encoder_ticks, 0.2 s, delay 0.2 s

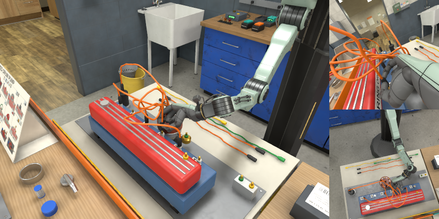R joints -35 43 69 -54 -85 134, 811 273 982, 83 14 -54, 9 -99 -11, 1, tips 20 41 128, 28 69 133, 8 54 74, -14 52 67. Torso joints 568. Base. Camera 982 1008 1618, -20 -78 -59, -97 25 -1
1649,2535,2837,1430,1086,3577,1,20,41,128,28,69,133,8,54,74,-14,52,67,568,0,0,2048

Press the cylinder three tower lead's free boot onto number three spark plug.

1651,2523,2829,1429,1116,3582,0,24,59,120,28,51,121,8,54,76,-14,52,67,568,0,0,2048
